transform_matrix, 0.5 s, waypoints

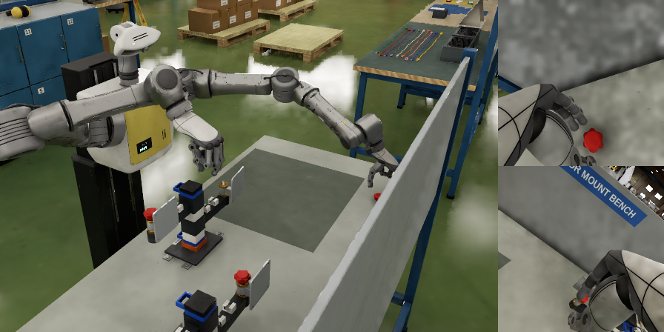R 565 -278 356, 0 0 -100, 100 0 0, 11, tips 15 32 134, 17 70 135, 7 47 80, -11 44 71. L 853 357 57, -17 -8 -98, -89 -41 19, 47, tips 13 -19 134, 25 -82 135, 6 -82 135, -11 -44 71. Base. Camera 1157 -1096 940, -44 75 -50, 86 51 1
right matrix: -0.001 1.000 -0.004 0.565 1.000 0.001 -0.002 -0.278 -0.002 -0.004 -1.000 0.356; gripper: 0.011; thumb: 0.015 0.032 0.134; index: 0.017 0.070 0.135; middle: 0.007 0.047 0.080; ring: -0.011 0.044 0.071
left matrix: 0.417 -0.893 -0.170 0.853 -0.909 -0.410 -0.076 0.357 -0.002 0.186 -0.982 0.057; gripper: 0.047; thumb: 0.013 -0.019 0.134; index: 0.025 -0.082 0.135; middle: 0.006 -0.082 0.135; ring: -0.011 -0.044 0.071
base: 0.000 0.000 0.000

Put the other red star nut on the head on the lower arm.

right matrix: -0.002 1.000 -0.005 0.564 1.000 0.002 -0.002 -0.278 -0.002 -0.005 -1.000 0.357; gripper: 0.010; thumb: 0.016 0.032 0.134; index: 0.017 0.069 0.135; middle: 0.007 0.046 0.080
left matrix: 0.419 -0.894 -0.160 0.859 -0.908 -0.413 -0.071 0.357 -0.003 0.175 -0.985 0.048; gripper: 0.046; thumb: 0.014 -0.019 0.134
